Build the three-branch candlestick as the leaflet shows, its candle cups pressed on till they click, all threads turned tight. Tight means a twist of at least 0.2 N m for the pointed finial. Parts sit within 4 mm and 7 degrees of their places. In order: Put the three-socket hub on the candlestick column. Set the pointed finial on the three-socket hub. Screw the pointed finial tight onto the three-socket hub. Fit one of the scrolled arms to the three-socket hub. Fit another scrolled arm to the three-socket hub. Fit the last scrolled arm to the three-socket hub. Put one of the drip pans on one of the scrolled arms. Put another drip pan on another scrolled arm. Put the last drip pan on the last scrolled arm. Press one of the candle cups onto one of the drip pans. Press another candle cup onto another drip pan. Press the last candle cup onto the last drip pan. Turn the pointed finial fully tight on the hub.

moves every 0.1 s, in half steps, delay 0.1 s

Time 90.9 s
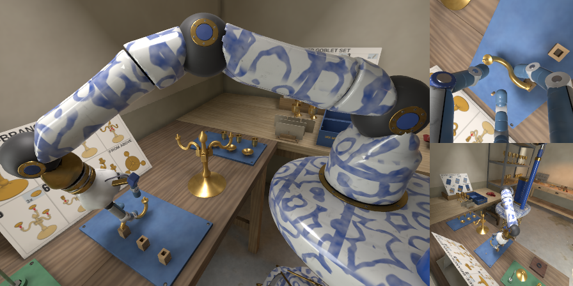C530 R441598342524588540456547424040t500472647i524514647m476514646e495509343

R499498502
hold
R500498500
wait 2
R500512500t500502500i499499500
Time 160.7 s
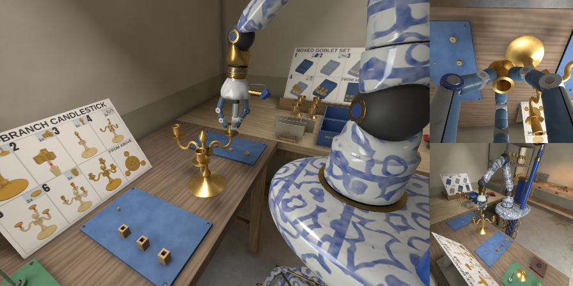C530 R510570397491600498414491450023t500483646i517510646m480511647e569457363

R457462495502480494500t500489501i509506500m493505499
R430474488503470492500t500490501i510506500m493505499
R416488478503466492500t500493501i505503501m497502501
R420502461503470492500
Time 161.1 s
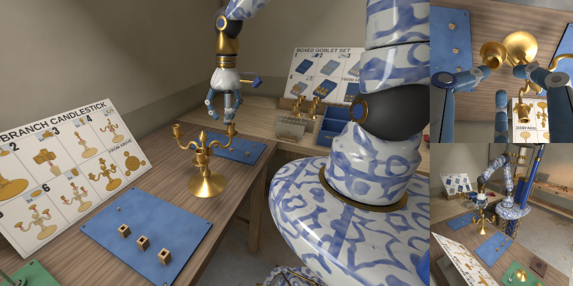C530 R502563395495600498421495439040t500474646i525514646m474515646e566458364

R435510450503476495500
R458512451502482497500
R475510466501488498500
R490506483
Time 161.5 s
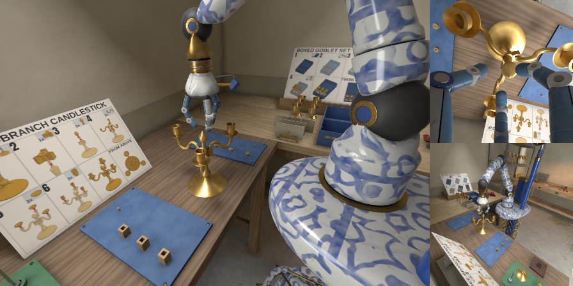C530 R488564386500600499434500425044t500471646i526515647m474515647e557462370

hold
hold
hold
R500508500t500502500i498499500m503498500
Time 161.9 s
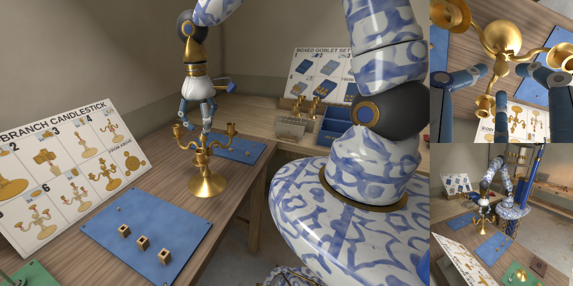C530 R487565384501600500435500424044t500471646i526515647m474515647e556462370

R501518498t500505500i496497500m505497500
R500526500
R500530500t500505500i496497500m505497500
R500526500t500505500i496498500m505497500
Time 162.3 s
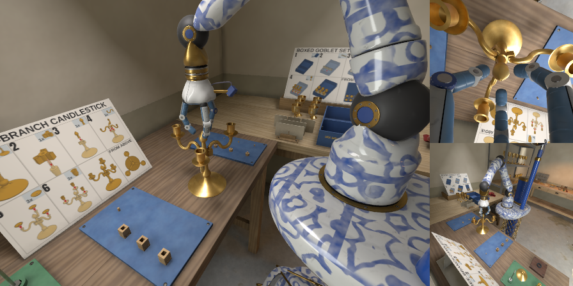C530 R487568384500600499435500424036t500474646i523513647m477513647e555463371

R501518498t500505500i496498500m505497500
Rt500505500i495498500m505497500
R500502500t500499500i496498500m505497500
Rt500499500i496498500m501500499
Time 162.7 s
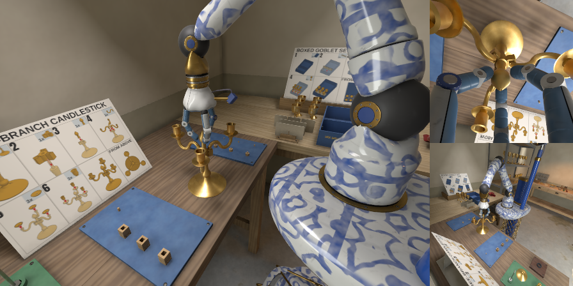C530 R487573384501600499435500424026t500479647i519511647m482510647e554464373

Ri495497500
Rt500505498i494497497m508496496
Rt500512495i487493492m516491492
Rt500517493i481489488m522487488
Rt500515493
R500500500500502500500
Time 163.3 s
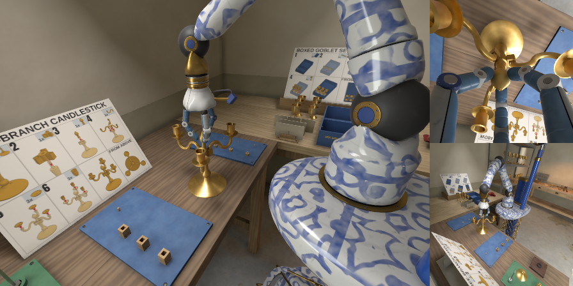C530 R487573383500600499435500424021t500480646i516509646m484509646e554464373

hold
hold
R500500500500502500500
hold
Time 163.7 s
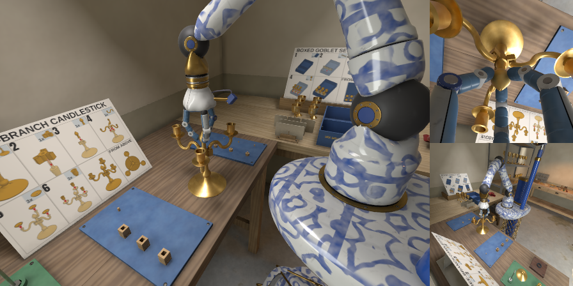C530 R487573383500600500434500425021t500480646i516509646m485509646e553464373

R500500500500506500500
R500500500500510500500
R500500500500516500500
R500498500500522500500
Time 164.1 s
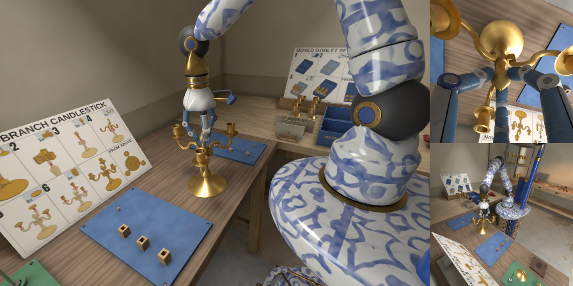C530 R487573384500600500431500428021t500480646i516508646m485509646e553464372

R502498501500526500500i481492490
R503500500500528500500t500517492i477491487m520485487
R503500500500530500500t500519491i474490485m522483485
R501500498500528500500t500520490i471490483m523481483
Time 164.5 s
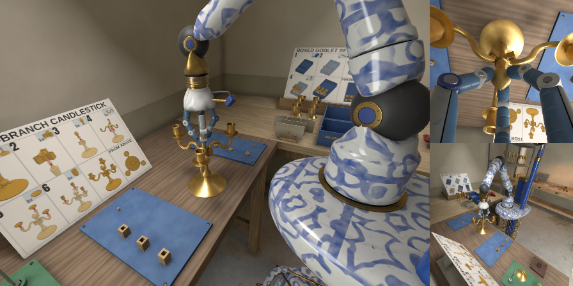C530 R487573384500600500418500443020t500481646i518506646m488511646e552464371

R501498498500526500500m522480483
R502498497500522500500i471493483m520479483
R502498497500518500500i470494483m519477483
R501498498500514500500t501520489i469495482
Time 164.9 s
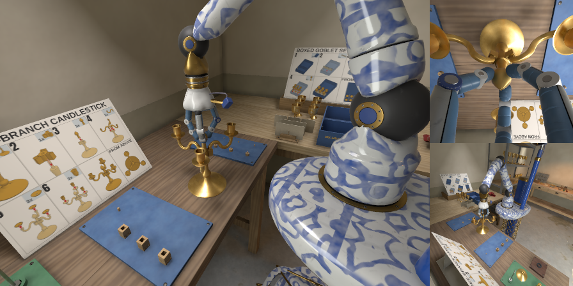C530 R487573384500600500410500456020t500481646i518505646m490513646e552463370

R501498498
Rt501520490i469496483m518475483
hold
Rt501520489i468498483m517473482
Rt501515492i475495487m517480486
Rt500505498i491499497m505493497
R501496498t500499500i501500500m500501500
